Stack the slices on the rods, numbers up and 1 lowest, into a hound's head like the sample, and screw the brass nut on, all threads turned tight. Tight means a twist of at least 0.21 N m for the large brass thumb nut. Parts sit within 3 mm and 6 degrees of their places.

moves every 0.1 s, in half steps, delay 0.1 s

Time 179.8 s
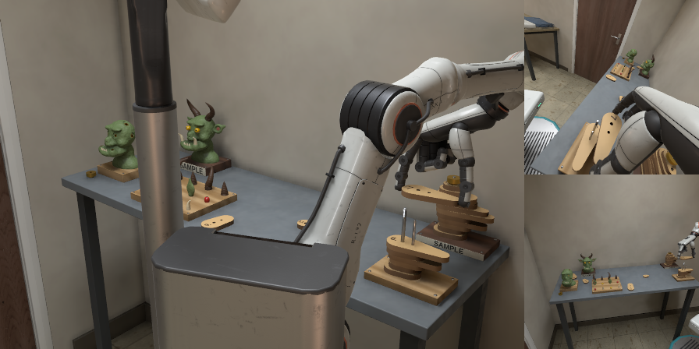C521 R587611529483597481425500566084t522494676i521635679m509564589r485561579l469560572e545554461

R476512481
R490510490
R495508497
R497506498
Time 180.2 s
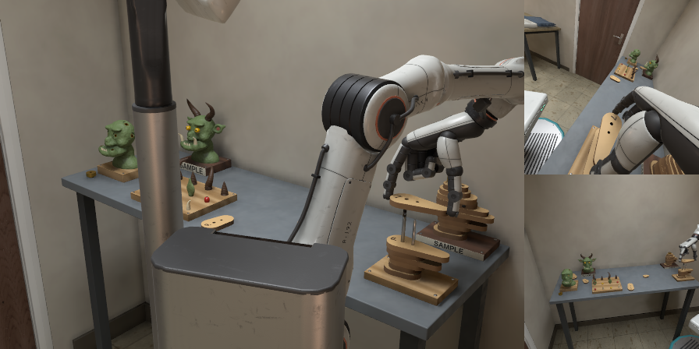C521 R581614525483597481425500566084t521494677i521635679m509564589r485561579l469560572e539551456

R498506499
R499506497
R499506497
hold
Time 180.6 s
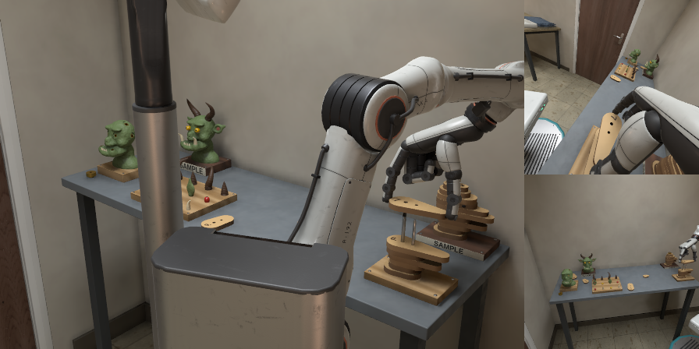C521 R581616525483597480425500566084t521494677i521635679m509564589r485561579l469560572e539551456

hold
hold
R498506499
R498514499
R498520499
